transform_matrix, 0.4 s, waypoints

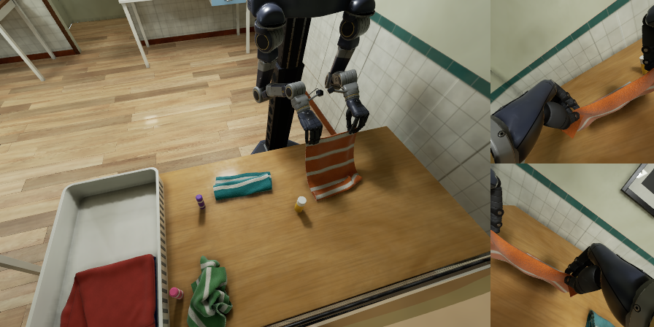R 480 -103 1010, 35 14 -93, 93 6 36, 1, tips 15 35 125, 22 51 126, 3 51 126, -13 47 122, -28 49 109. L 466 81 1010, 36 -9 -93, -93 -6 -36, 0, tips 15 -37 125, 22 -53 126, 1 -50 126, -12 -47 122, -28 -48 109. Base. Camera 1041 -567 1733, -58 14 -80, 26 97 -1
right matrix: -0.109 0.931 0.349 0.480 0.988 0.064 0.139 -0.103 0.107 0.360 -0.927 1.010; gripper: 0.001; thumb: 0.015 0.035 0.125; index: 0.022 0.051 0.126; middle: 0.003 0.051 0.126; ring: -0.013 0.047 0.122; little: -0.028 0.049 0.109
left matrix: 0.022 -0.933 0.360 0.466 -0.994 -0.060 -0.094 0.081 0.110 -0.356 -0.928 1.010; gripper: 0.000; thumb: 0.015 -0.037 0.125; index: 0.022 -0.053 0.126; middle: 0.001 -0.050 0.126; ring: -0.012 -0.047 0.122; little: -0.028 -0.048 0.109
base: 0.000 0.000 0.000

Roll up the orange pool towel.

right matrix: -0.110 0.930 0.351 0.470 0.988 0.064 0.139 -0.101 0.107 0.362 -0.926 1.070; gripper: 0.000; thumb: 0.019 0.068 0.109; index: 0.019 0.031 0.116; middle: 0.005 0.041 0.120; ring: -0.013 0.048 0.122; little: -0.028 0.050 0.109
left matrix: 0.019 -0.931 0.365 0.469 -0.994 -0.058 -0.094 0.091 0.108 -0.361 -0.926 1.070; thumb: 0.019 -0.069 0.109; index: 0.020 -0.034 0.118; middle: 0.005 -0.039 0.120; little: -0.028 -0.049 0.109
base: 0.001 0.000 0.000
